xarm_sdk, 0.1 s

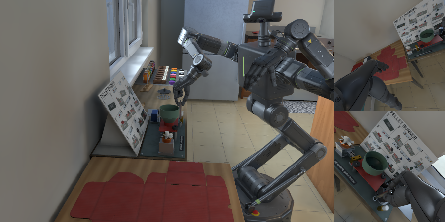R 494 29 137, 0 0 -100, 100 -10 0, 0, tips 16 37 125, 16 59 125, 6 45 62, -10 43 56, -22 42 51. L 329 428 333, 0 0 -100, -100 0 0, 96, tips 15 12 123, 21 -106 124, 4 -106 125, -13 -107 122, -28 -104 102. Base. Camera 962 1341 630, -27 -89 -36, -96 28 2
right.set_servo_cartesian([493.8, 29.0, 137.2, -180.0, 0.2, 84.5])
right.set_gripper_position(1)
right.move_thumb(16.5, 36.7, 124.6)
right.move_index(16.2, 58.7, 125.4)
right.move_middle(6.4, 45.1, 62.3)
right.move_ring(-10.3, 43.0, 55.8)
right.move_little(-21.9, 41.6, 50.8)
left.set_servo_cartesian([328.7, 428.3, 333.2, 179.9, -0.1, -90.0])
left.set_gripper_position(850)
left.move_thumb(15.0, 12.0, 123.1)
left.move_index(21.1, -105.6, 124.2)
left.move_middle(4.0, -106.2, 125.3)
left.move_ring(-12.6, -106.9, 121.5)
left.move_little(-28.2, -104.4, 102.2)
base.move(0.0, 0.0, 0.0)

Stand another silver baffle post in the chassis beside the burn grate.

right.set_servo_cartesian([493.6, 29.1, 130.3, -179.7, 0.0, 84.8])
right.set_gripper_position(0)
right.move_thumb(18.2, 47.9, 121.3)
right.move_index(17.8, 47.4, 121.6)
right.move_middle(6.4, 45.1, 62.2)
right.move_ring(-10.6, 42.4, 56.2)
right.move_little(-21.5, 41.6, 50.9)
left.set_servo_cartesian([328.5, 428.5, 333.2, 179.9, -0.1, -90.0])
base.move(0.0, 0.1, 0.0)
